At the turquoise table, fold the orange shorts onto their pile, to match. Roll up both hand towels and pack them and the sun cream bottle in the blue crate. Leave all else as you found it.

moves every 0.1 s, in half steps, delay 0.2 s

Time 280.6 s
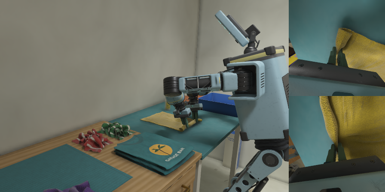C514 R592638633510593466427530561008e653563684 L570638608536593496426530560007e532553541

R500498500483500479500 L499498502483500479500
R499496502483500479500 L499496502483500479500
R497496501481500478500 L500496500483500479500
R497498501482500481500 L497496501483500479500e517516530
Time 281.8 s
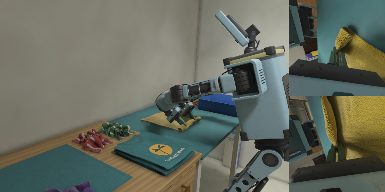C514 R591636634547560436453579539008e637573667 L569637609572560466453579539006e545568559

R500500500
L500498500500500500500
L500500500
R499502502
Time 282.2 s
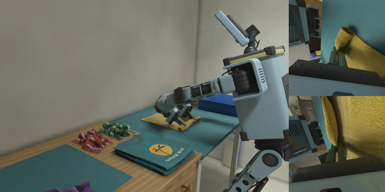C514 R590636634551553432459584534008e631575659 L569637609576553463458584534006e551572565

R495500506502500501500 L494502504502500501500
R490500508503500503500 L490500508503500503500
R489500510503500503500 L488500512503500503500
R489502510503500503500 L486500511503500503500
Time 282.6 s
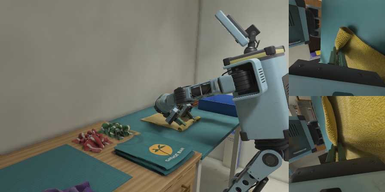C514 R589636635551554433458584535008e631575658 L568637610576554463458584535006e552572566

R489500510503500503500 L489502510503500503500
R487500509503500503500 L487500509503500503500
R487500509503500503500 L487500509503500503500
R489500510503500503500 L489502510503500503500
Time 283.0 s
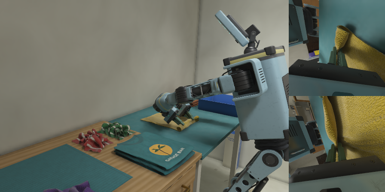C514 R587636637549556434456582537008e628574656 L565637612575556465456582536006e554572569

R492500507 L492502507
R497502503502500501500
hold
hold
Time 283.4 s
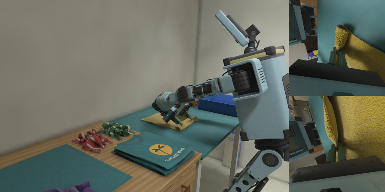C514 R585637638548558435454580538008e624573650 L563637614574558465454580538006e558572573

L497494503506500507514
L490488507511500514519
R500498500 L485480509516500518500e438454454
L489480510517500521505e448452461
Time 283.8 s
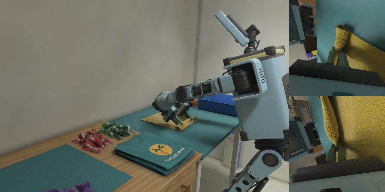C514 R585637639548559435454580538008e625573651 L563637614571562467451578540020e555571571

L489482510517500521500
L490486508517500521504
L491496505519498522500
L492500503520500524504
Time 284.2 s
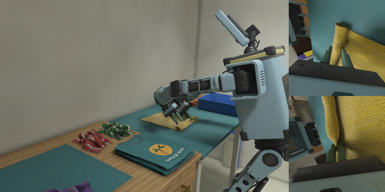C514 R585636639548559435454580538008e625573651 L560633617561575475441564549034e544562562

L494502499521500525500
L496502498521500525504e474468462
L496502498520500524500
L497502497520500524504
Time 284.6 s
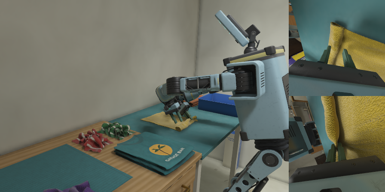C514 R585636639548559435454580538008e625573651 L558633617546588488431544557042e537556553

L500504496521500525500
L501502494521500525504
L502500492520500524500e486470472
L502500490520498524504e489468475
